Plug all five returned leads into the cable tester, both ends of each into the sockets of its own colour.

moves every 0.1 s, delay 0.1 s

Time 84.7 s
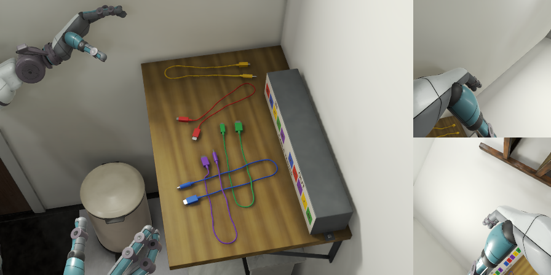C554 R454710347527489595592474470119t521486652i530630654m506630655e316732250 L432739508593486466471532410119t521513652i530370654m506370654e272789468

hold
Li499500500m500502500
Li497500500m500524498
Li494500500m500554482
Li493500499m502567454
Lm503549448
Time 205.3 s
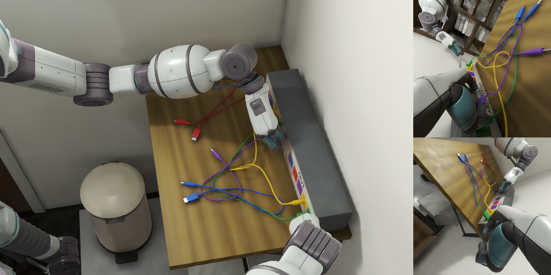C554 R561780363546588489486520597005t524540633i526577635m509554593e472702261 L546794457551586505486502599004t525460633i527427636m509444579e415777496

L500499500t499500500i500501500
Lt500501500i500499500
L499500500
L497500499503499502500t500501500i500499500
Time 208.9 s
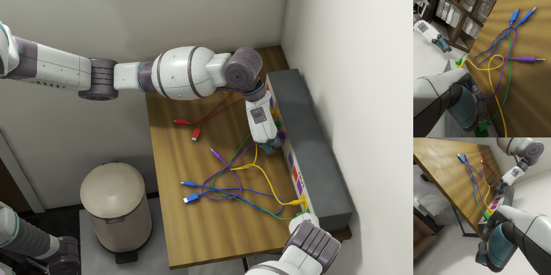C554 R561780363546588489486520597005t524540633i526577635m509554593e472702261 L542794457541588524485481597000t527453632i528434635m509446582e420774498

L498498499t498511501i498486500m499499508
L497494499t498511502i498488501
L496492499t498508501i499495501
L492487499500499500500t500501500i500500501m500500501
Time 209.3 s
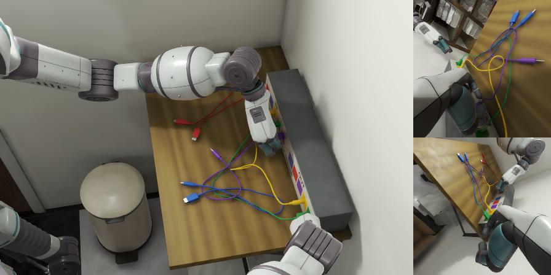C554 R561781363546588489486519597005t524540633i526577635m509554593e472702261 L541793457541588524485481597011t524464633i526420635m508445592e420774498

L487483498499496501500t500498500
L485483498497486502500i500501500
L485486498496475504500
L484488498495468504500e491515482
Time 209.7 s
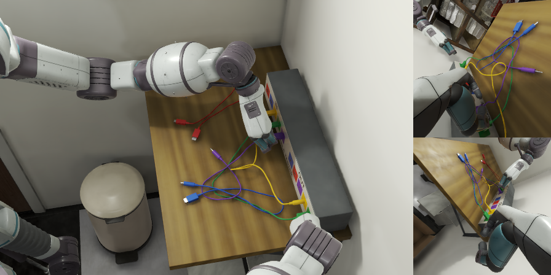C554 R561781363546588489486519597005t524540633i526577635m509554593e472702261 L537787456538589525477482596010t524464633i526420636m508446593e418775499

L482488498494465503500e490517478
L480492498493465502500e487519477
L479495498493465502500e486519476
L478499499493465501500e484519472
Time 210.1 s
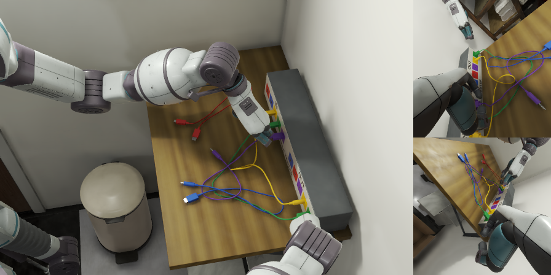C554 R561781363546588489486519597005t524540633i526577635m509554593e472702261 L529783456519593531436488576010t524463633i526420635m508446593e413781491

L478501498494465500500
L478505498494465499500
L478508498494465499500
L479509498494464498500e480515475
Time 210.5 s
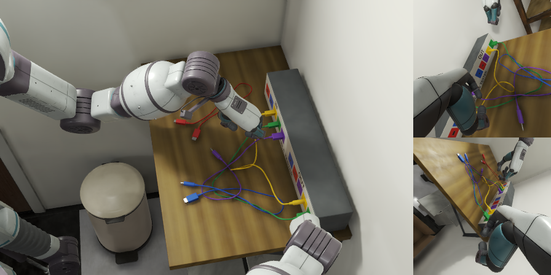C554 R561781363546588489486519597005t524540633i526577635m509554593e472702261 L519783456503596527407493536010t524463633i526420635m508446593e405789479

L479509498495464497500e481510487
L479510498495465496500e481506498
L479511498496466495500e482507493
L479512497496465495500e485506493
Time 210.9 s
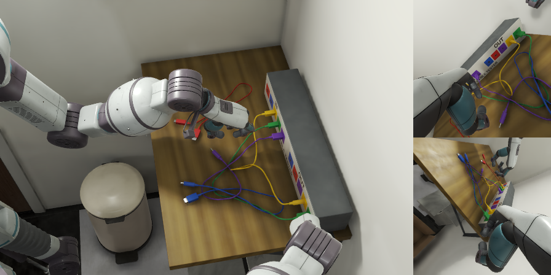C554 R561781363546588489486519597005t524540633i526577635m509554593e472702261 L510787455496598517401498485010t524463633i526420635m508446593e397794472

L480512496497466495500e487507485
L484509497498472496500e490506480
L488508497499480497500
L494504499500489498500
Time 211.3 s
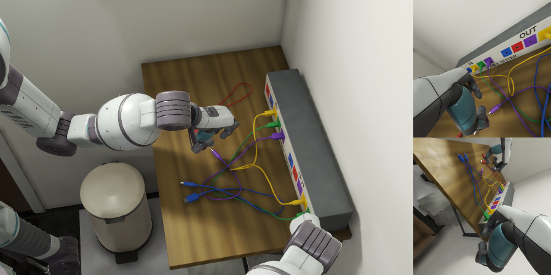C554 R561780363546588489486519597005t524540633i526577635m509554593e472702261 L502792454497599510418503442010t524463633i526420635m508446593e391797467

hold
hold
hold
L505508495i500501500
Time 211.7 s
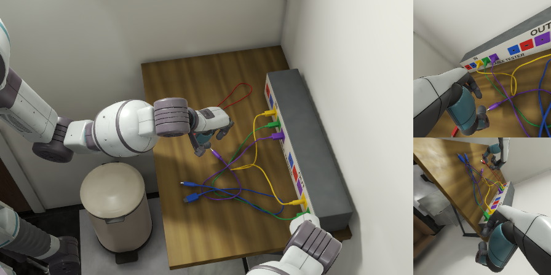C554 R561781363546588489486519597005t524540633i526577635m509554593e472702261 L500792453498600509425504434010t524463633i526420635m508446593e389798463

L509516490500500501500t500500499i500502499
L509521490t501497498i501504498m500500498
L507521493t500501500i500501500m500500501
L504519497t500500501i500499501m500500501
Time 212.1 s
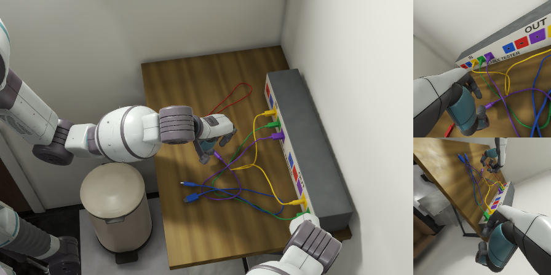C554 R561781363546588489486519597005t524540633i526577635m509554593e472702261 L503799450496599509425504434007t524462632i527423634m508446592e389799460

L502516498m500500501
L501512499
L500509499
L500505500
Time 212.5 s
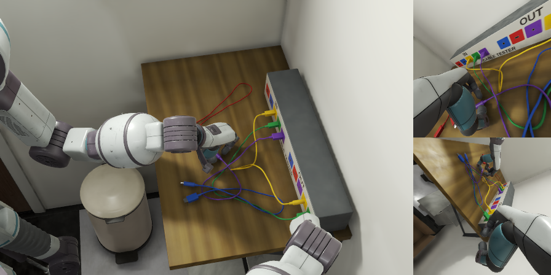C554 R561780363546588489486520597005t524540633i526577635m509554593e472702261 L504805449497599509425504434009t524463633i526421635m508446593e387799460

hold
hold
hold
L499501500t500498500i500501500
L499500501t500495500i500505500
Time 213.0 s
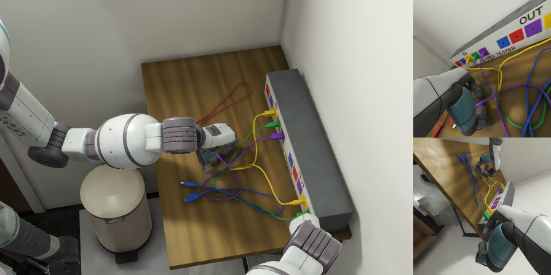C554 R561781363546588489486519597005t524540633i526577635m509554593e472702261 L504805449497600509425504434009t524462633i526421635m508446593e387799460

L500501501e500499504
L500502500t500496500e500499504
Li500504500
L499502500t500498500i500504501
